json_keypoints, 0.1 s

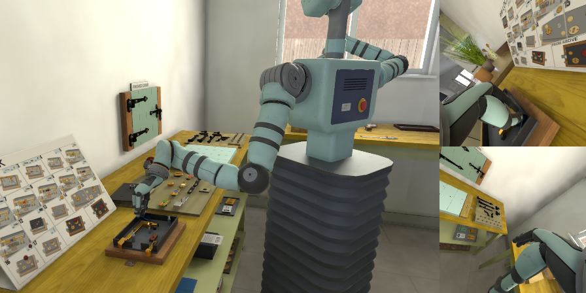R 366 -425 415, 0 0 -100, 100 0 0, 81, tips 13 -10 103, 18 89 104, 3 90 105. L 155 636 43, -8 16 -98, 46 -87 -18, 0, tips 13 -32 104, 14 -48 105, 5 -36 62. Base. Camera -631 953 478, 77 -59 -27, -60 -80 2
{"right": {"points": [366.0, -425.9, 534.9, 315.2, -425.5, 415.2, 415.8, -425.5, 414.7], "thumb": [12.6, -10.3, 103.3], "index": [17.8, 89.0, 104.3], "middle": [3.4, 89.6, 105.3]}, "left": {"points": [164.4, 617.3, 161.3, 159.7, 627.7, 41.4, 150.5, 645.1, 45.0], "thumb": [13.4, -31.9, 103.7], "index": [13.6, -48.2, 105.2], "middle": [5.5, -36.2, 62.2]}, "base": [0.0, 0.0, 0.000]}

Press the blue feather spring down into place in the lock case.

{"right": {"points": [366.2, -423.7, 535.7, 315.2, -423.4, 416.0, 415.8, -423.4, 415.5]}, "left": {"points": [164.6, 615.9, 164.0, 164.2, 615.7, 42.1, 144.7, 652.8, 49.5], "thumb": [5.6, -7.6, 105.9], "middle": [5.5, -36.2, 62.0]}}
